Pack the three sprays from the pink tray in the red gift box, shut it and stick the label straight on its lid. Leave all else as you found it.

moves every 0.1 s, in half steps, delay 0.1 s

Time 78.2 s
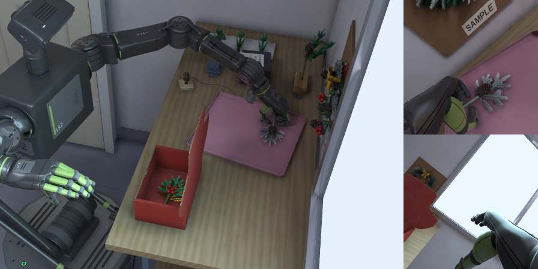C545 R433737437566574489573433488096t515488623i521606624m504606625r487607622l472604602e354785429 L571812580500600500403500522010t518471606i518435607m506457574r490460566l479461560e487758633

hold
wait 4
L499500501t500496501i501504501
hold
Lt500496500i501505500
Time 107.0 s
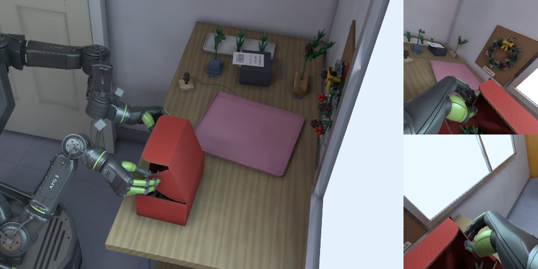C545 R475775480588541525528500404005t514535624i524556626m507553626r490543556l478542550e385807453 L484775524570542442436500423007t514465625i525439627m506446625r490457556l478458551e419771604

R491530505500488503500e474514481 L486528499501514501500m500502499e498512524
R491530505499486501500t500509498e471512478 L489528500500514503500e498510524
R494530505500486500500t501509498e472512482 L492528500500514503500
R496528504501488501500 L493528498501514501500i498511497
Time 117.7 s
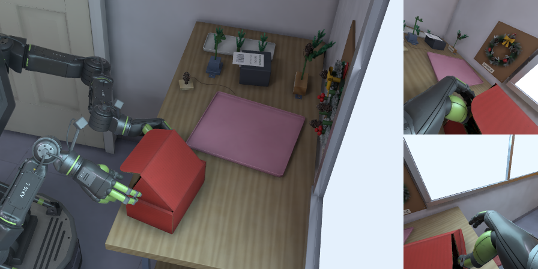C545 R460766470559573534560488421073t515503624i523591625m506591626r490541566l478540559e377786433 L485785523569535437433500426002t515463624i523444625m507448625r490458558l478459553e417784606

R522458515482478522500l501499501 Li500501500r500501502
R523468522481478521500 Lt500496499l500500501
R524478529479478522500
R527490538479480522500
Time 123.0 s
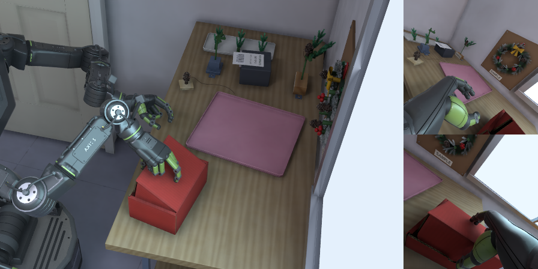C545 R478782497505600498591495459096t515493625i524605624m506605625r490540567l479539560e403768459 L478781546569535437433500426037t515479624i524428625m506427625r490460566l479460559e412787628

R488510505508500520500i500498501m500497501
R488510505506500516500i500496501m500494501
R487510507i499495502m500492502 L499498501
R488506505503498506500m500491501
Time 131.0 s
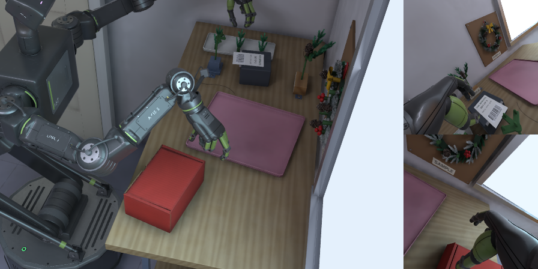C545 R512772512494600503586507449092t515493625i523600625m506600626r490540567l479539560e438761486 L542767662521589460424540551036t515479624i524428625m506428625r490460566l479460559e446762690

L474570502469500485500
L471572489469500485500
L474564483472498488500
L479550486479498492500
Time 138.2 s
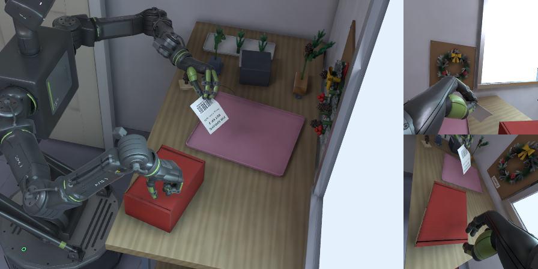C545 R481774471491599491581512557020t515529624i523565626m507564626r490540566l478539560e409769457 L506759546517554418414549513000t514456623i523449625m507440624r490457556l478458551e465771660

L462500409491498505500e523522410
L462502412491498505500e517518410
L462500418491498505500e512514416
L462502424493498507500e506514418
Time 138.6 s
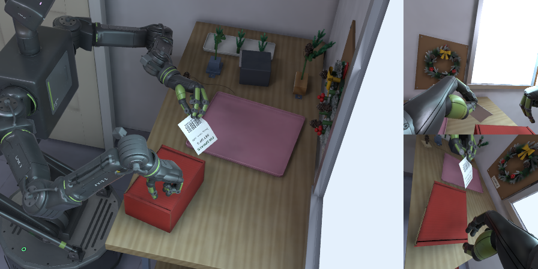C545 R481774471491599492581512557020t515529624i523565626m507564626r490540566l478539560e409769457 L498760525516549415411545509000t514456623i523449625m507440624r490457556l478458551e469775641

L464500427494498505500e502510419
L463502428493498504500e497510421
L463504428493498504500
L463502428493498504500
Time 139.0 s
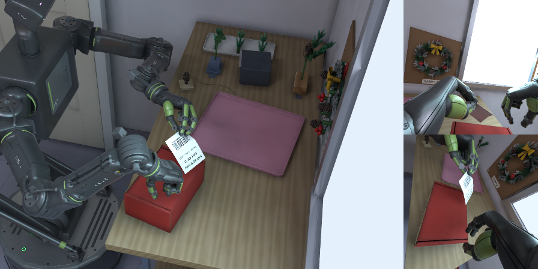C545 R481774471491599492581512557020t515529624i523565626m507564626r490540566l478539560e409769458 L490760508515546412409542506000t514456623i523449625m507440624r490457556l478458551e468778623

L466500436494500505500
L472500449496500504500e489492447
L481498468496498501500e494484467
L492496488
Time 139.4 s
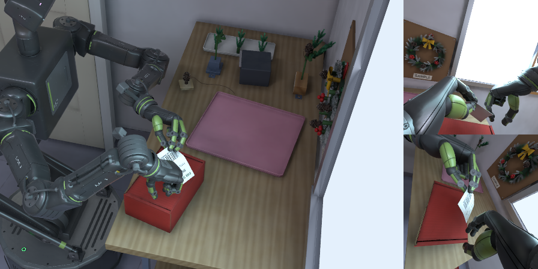C545 R481774471492599492581512557020t515529624i523565626m507564626r490540566l478539560e409769458 L484761496515543411408539504000t514456623i523449625m507440624r490457556l478458551e466777612

hold
L498498504t504494498i499506497m499502499
L497498503
hold
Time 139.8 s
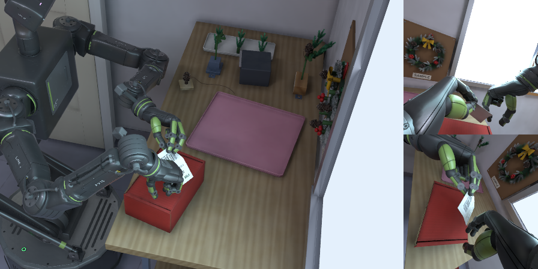C545 R481774471491599491581512557020t515529624i523565626m507564626r490540566l478539560e409769458 L484761496515543411408539503000t514456623i524449625m506441624r490457556l478458551e466777611

hold
L498496504
hold
hold
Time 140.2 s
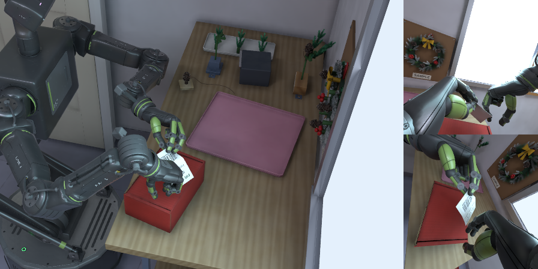C545 R481774471491599492581512557020t515529624i523565626m507564626r490540566l478539560e409769458 L484761496515543411408539504000t514456623i524450624m506441624r490457556l478458551e466777611

hold
L497498506498492504500e500486494
L494498508497482508500e500472489
L490498510495476513500e499460482
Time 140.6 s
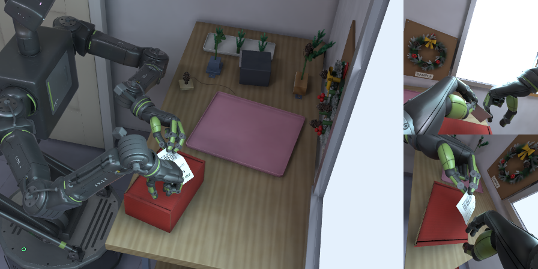C545 R481774471491599492581512557020t515529624i523565626m507564626r490540566l478539560e409769458 L484761497519542411407536497000t514456623i524450624m506441624r490457556l478458551e466774610

L488500511495470515500e494458470
L490498512494466517500t505494498i498506498m500503499e491452467
Re499498499 L491498511494468517500e489446464
L491500511495468515500t505493498i497507498e484446463
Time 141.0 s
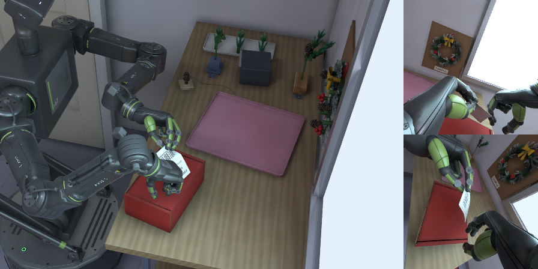C545 R481774471491599491581512557020t515529624i523565626m507564626r490540566l478539560e409769457 L483761499534541416407524474000t515456623i524449625m506441624r490457556l478458551e464764604

L491500511495468515500t505491497i497508497m500503499e480446461
L491496508495472513500t505490497e481458468
L493498507495478510500t505492497m500502499e483468472
Lt504494498i498507497m500501500e491480487
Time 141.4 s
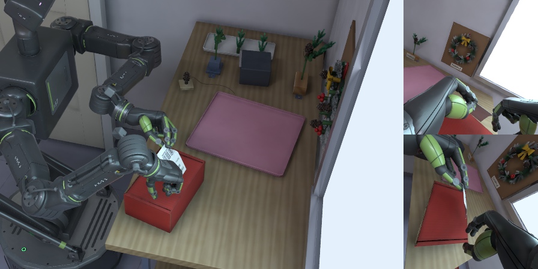C545 R481774471491599492581512557020t515529624i523565626m507564626r490540566l478539560e409769457 L481761501547542423412514454000t515456624i524450625m506441624r490457556l478458551e461754597

hold
L498498504501500501500i498506497
hold
hold
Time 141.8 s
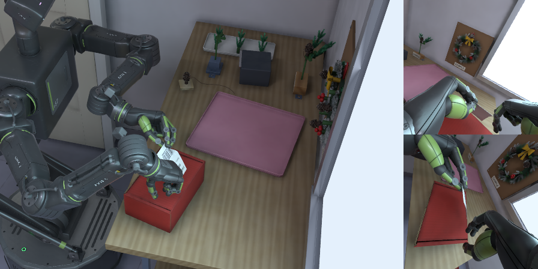C545 R481774471491599491581512557020t515529624i523565626m507564626r490540566l478539560e409769457 L481761501548543423413513452000t514456623i523449625m506441624r490457556l478458551e460753597

L498506504504506499500
L501516504507512496500
L506520503
L510520499501504499500
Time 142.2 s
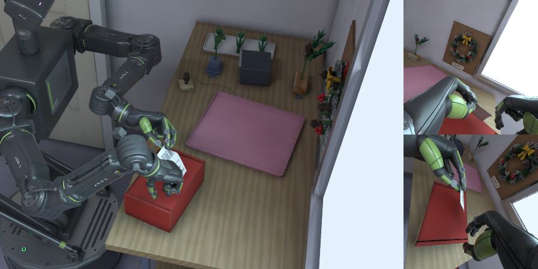C545 R481774471491599491581512557020t515529624i523565626m507564626r490540566l478539560e409769457 L482765501545545422411516458000t514456623i523449625m506441624r490457556l478458551e462755599

L509518497
L506514500
L496512504
L487514509
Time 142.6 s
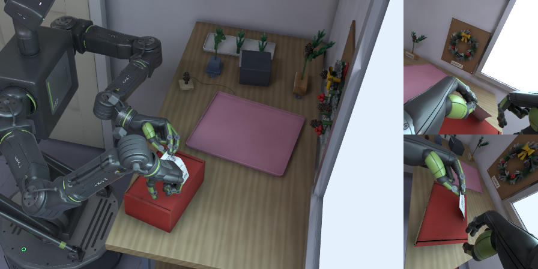C545 R481774471491599492581512557020t515529624i523565626m507564626r490540566l478539560e409769457 L483769501544545422410516458000t514456623i523449625m506441624r490457556l478458551e462757600

L483514511
L481516509e500502500
L481518509
L483518511
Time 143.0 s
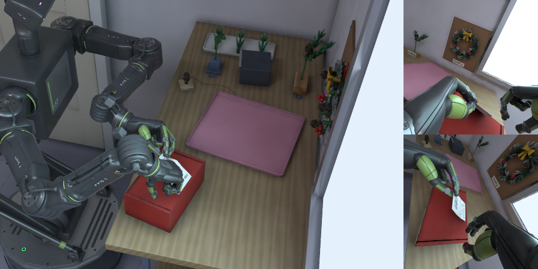C545 R481774471491599492581512557020t515529624i523565626m507564626r490540566l478539560e409769457 L480773502544545422411516458000t514456623i523449625m506441624r490457556l478458551e462759600

L484518509
R501498507 L486520508e500524497
R509502527 L487522507e500532497
R516506553e510504507 L487522507e499534496
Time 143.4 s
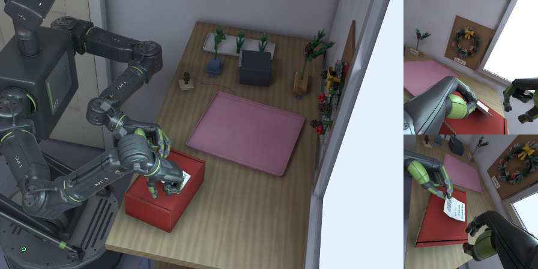C545 R482775473492599492582512557020t515529624i523565626m507564626r490540566l478539560e410769458 L477778504544545422410516458000t514456623i523449625m506441624r490457556l478458551e463763600

R526512575497500500500e526508517 L490522507e496532498
R528516583 L491522505e497532497
R522528564 L494514505
R510536537
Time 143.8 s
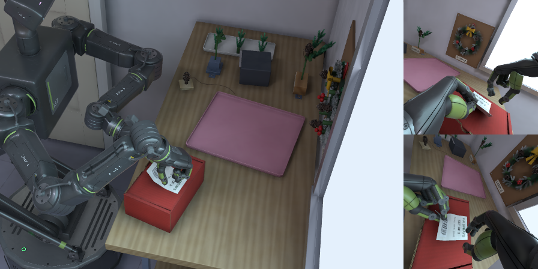C545 R488779488491599490581513557020t515529624i523565626m507564626r490540566l478539560e415772462 L475782505544545422410516458000t514456623i523449625m506441624r490457556l478458551e462769600

R501532518
R500524511
R500512506 Lm500502498
R498502504
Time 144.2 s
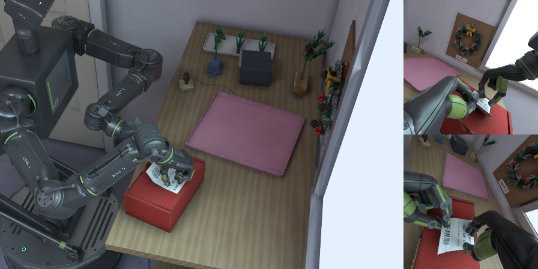C545 R488785491491599490581513557020t515529624i523565626m507564626r490540566l478539560e415775462 L475783505544545422411516458000t514456623i523449625m506441624r490457556l478458551e462769600

hold
hold
R499498501
R499504501
R499508501
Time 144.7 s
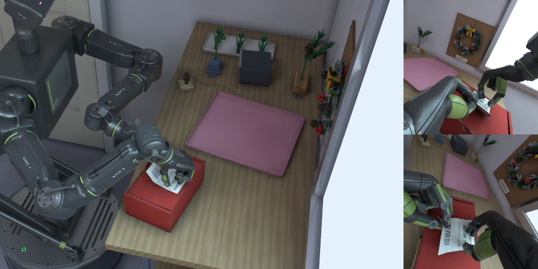C545 R488786491492599491582512557020t515529624i523564625m507564626r490540566l478539560e414775462 L475782505544545422410516458000t514456623i523449625m506441623r490457556l478458551e462769600

R499512501
R499514501
Rm500502500
hold
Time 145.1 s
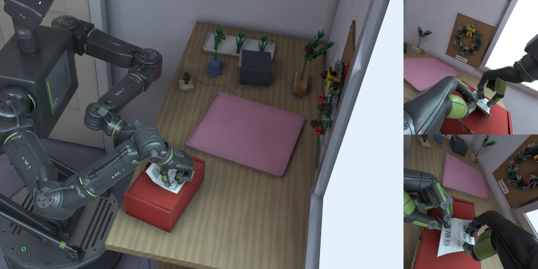C545 R489786491493599491582511557019t515529624i523563625m507563625r490540566l478539560e414776462 L475782505544545422411516458000t514456623i523450625m506441623r490457556l478458551e462769600

Ri501503501
Ri501504501m499502501
Rm499502501 Lt504496498i499505498m500501500
R497516500i501505501 L500500503t501499499i500502499
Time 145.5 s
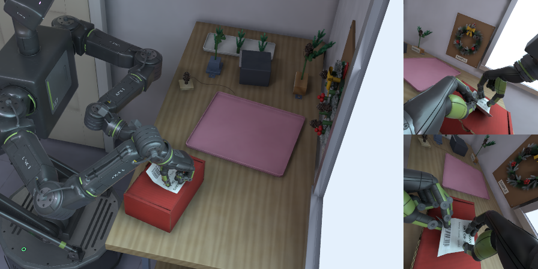C545 R489786491493599491582511557019t515529624i523562625m506564625r490540566l478539560e414776462 L475782505544545422411516458000t514457623i523450625m506441623r490457556l478458551e462770600

Rm500503501 L501502504t500501500i500499500m500499500
Ri502506502 L503502506t500503500i500496500m500496500
L503504506t500505500i500494500m500494500
Ri502506502 L501504507t500514500i501485500m500490501r500502504l501501504
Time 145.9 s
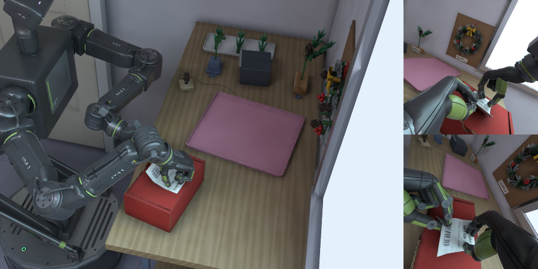C545 R489786491493599491582510557019t515529624i523563624m506564625r490540566l478539560e414776462 L475783505544545422411516458002t516460623i523446625m506438623r490457556l478458551e463770600

Ri502507502 L500502508t499516501i500487501m500495502r500501503l500501503
Rm501503501 L497500506t499517501i500492501m500500502r500502507l501502506
Ri502508502m501503502 L493500504t499513501m500502501r500500504l500501503e497516497
R496516501498500504500i501508503 L494500505t500501500r500500504e499522501
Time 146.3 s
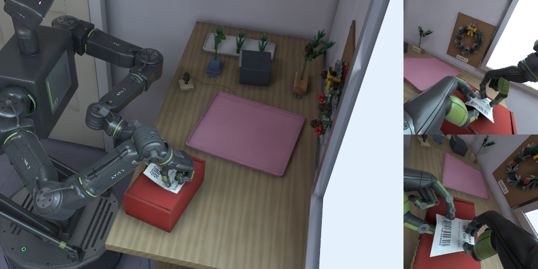C545 R489786491493599491582510556020t515529624i524563625m506565625r490540566l478539560e414776462 L475784507544545422410516458028t514478624i524435626m506434625r490459562l478461556e463772601

Ri501509503 L496498504t500496500r500500502l500500502e497516497
L496496504t501496500r500501503l501500503e497510497
L493498504t501493499i499503499m500503499r500501502l501500502
Ri502509502 L493498504t501489497i499506498m500505498r500500498l501500498
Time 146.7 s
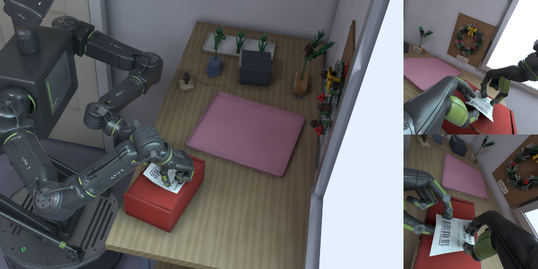C545 R488786491493599492582510556020t515529624i523563625m506565625r490540566l478539560e414776462 L474784507544545422411516458023t515473624i524435625m506435625r490459565l479461559e463774601

Ri502510502 L494500505t501489497m500505498
Lt500494498i500502499
R499516501 Lt500500501i500501500m500501500r500500497l500500498
L500498500t500503502m500500501l500500498
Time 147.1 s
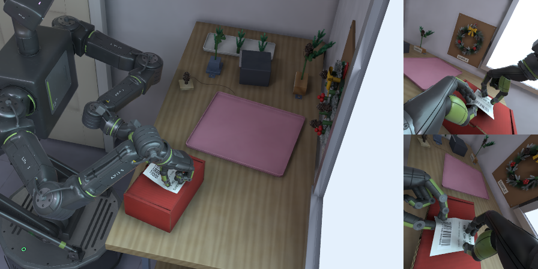C545 R488786491493599491582510556020t515529624i524563625m507565625r490540566l478539560e414776462 L473784508544545422411516458009t516464622i523440624m506439623r490459562l479461556e463775601

Ri502511501 Lt500505502i500500501m500499501r500500497l500500498
Lt499509502i501494501m500495501r500501505l500500505
L499498501i501494501m500495501
Ri502511502 L497498503t499504501
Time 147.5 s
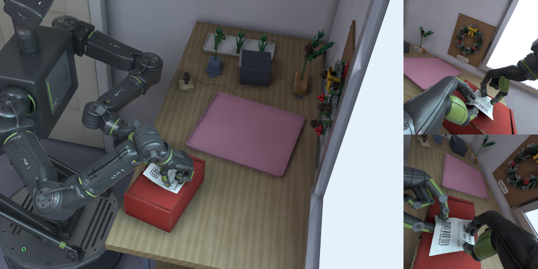C545 R488786491493599491582511556021t515529624i524565625m507565625r490540566l478539560e414776462 L473784508544545422411516458020t515471624i524436625m506435625r491460564l479461558e462775601

L496498504l500500501
L496496504
L496496504
Ri501510503
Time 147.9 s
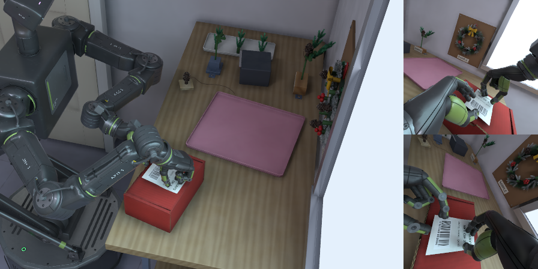C545 R488786491493599491582511556021t515529624i524565625m507565625r490540566l478539560e414776462 L472783508544545422411516458023t515473625i524434625m506434625r490460566l479461559e462775601

hold
Rm500501502
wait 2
Rm500501501
L499498501
Rm500501500 L494496505t500511500i500488500m500488500
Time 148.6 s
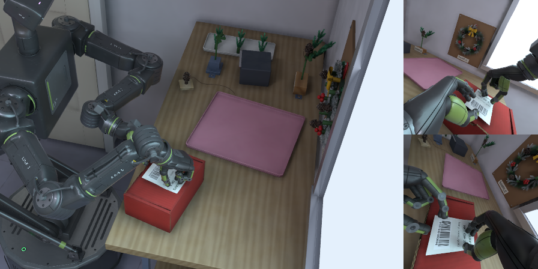C545 R488786491493599491582510557020t515529624i523564626m506565626r490540566l478539560e414776462 L472783508544545422411516458023t515472625i524434625m506434625r490460566l479461559e462775601

Ri502511501 L488492514t500513500i500486500m500486500
L487490518504500499500m500489500
L485492519510502496500
L492494518517506492500e508476512
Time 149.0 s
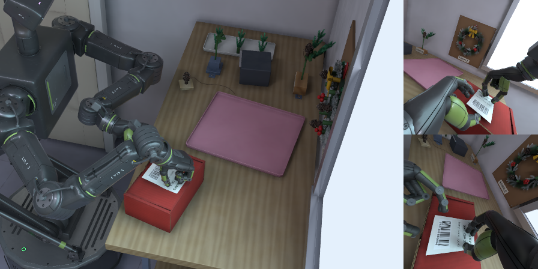C545 R488786491493599491582511557021t515529624i524565625m506565625r490540566l478539560e414776462 L468782511544547424411519460049t514485625i524421625m506421625r490460566l479461559e463773602

L499498514524510488500e508466512
R499516501 L505500512529510487500
L505500512530512488500
Rm499501501 L505500512530512488500
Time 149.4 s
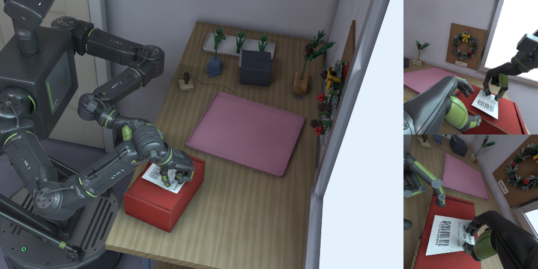C545 R488786491493599491582511557021t515529624i524565625m506565625r490540566l478539560e414777462 L469782514544556430410533470049t515485625i524421625m506421625r490460566l479461559e465767605

L507502510530510486500
L505502509530512486500e501464507
Ri503511503m500501501 L505502512530512486500
L505502512529512487500
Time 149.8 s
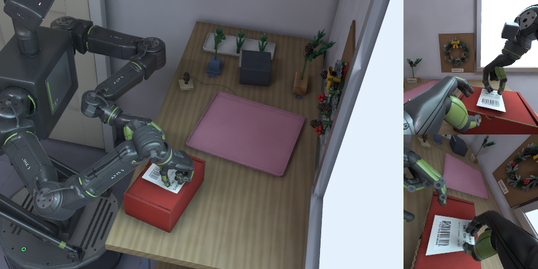C545 R488786491493599491582511557021t515529624i524565625m506565625r490540566l478539560e414776462 L470783517545568442413549490049t515485625i524421625m506421625r490460566l479461559e466760608

L505502512530510488500
L507502510532510487500e503492509
Ri502511502m501500500 L507502510530512486500e501496507
L505504512529512487500
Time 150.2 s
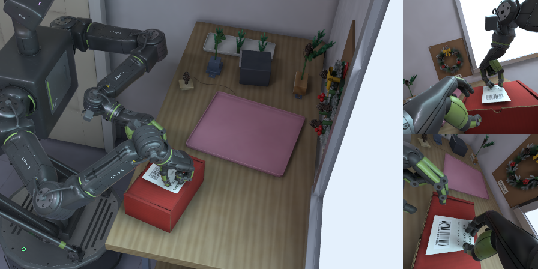C545 R488786491493599492582510556021t515529624i524565626m506565626r490540566l478539560e414776462 L471784519548575454418557507049t515485625i524421625m506421625r490460566l479461559e466757610

L504504510529512487500
L504504507529510487500
L504508507529510487500
L505512506522508491500
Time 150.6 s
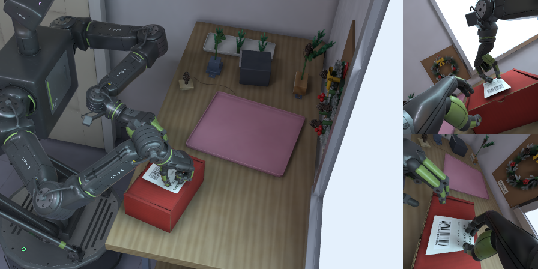C545 R488786491493599492582510556021t515529624i524565626m507565626r490540566l478539560e414776462 L472786521553579468427561530049t515485625i524421625m506421625r490460566l479461559e466752611

L507520505510504496500
R499516501 L506522503
R499512501 L504520502
R499510501i502511501 L503516500e500504497
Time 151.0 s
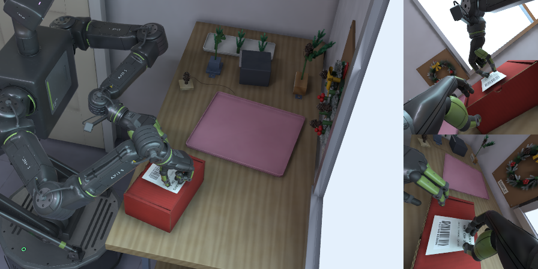C545 R488786491493599492582511556021t515529624i524565626m507565626r490540566l478539560e414776462 L474790522554579471428561534049t515485625i524421625m506421625r490460566l479461559e466753611

Ri502510501
hold
hold
hold
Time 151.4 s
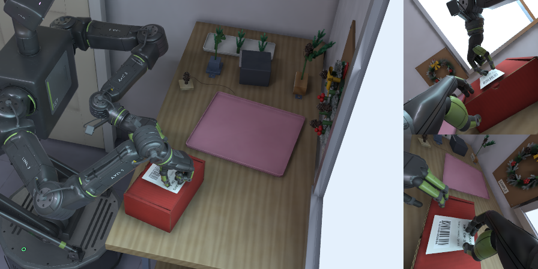C545 R488786491492599491582511556021t515529624i524566625m507565626r490540566l478539560e414776462 L474792522554579471428561534049t515485625i524421625m506421625r490460566l479461559e466753611

Ri501509502m499500500 L500504503
Ri501508502 L500508503
L500510500
L500508500
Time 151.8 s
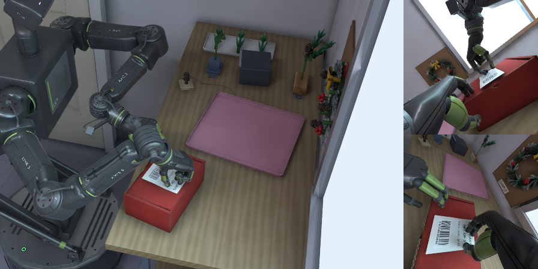C545 R488786491492599491582511556021t515529624i524566626m506565626r490540566l478539560e414776462 L474793522554579471429562533050t515485625i524421625m506420625r490460566l479461559e466754611

R500510503
hold
Ri501507502m501500500 L501506501m501501501
hold
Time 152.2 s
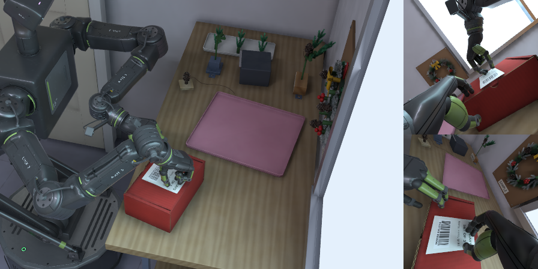C545 R488786491492599491582511556021t515529624i524566626m506565626r490540566l478539560e414776462 L474793522555578471429562533050t515485625i524421625m506420625r490460566l479461559e466754610

hold
Ri502507501 L501510501
L500512500m500502500
L501514499
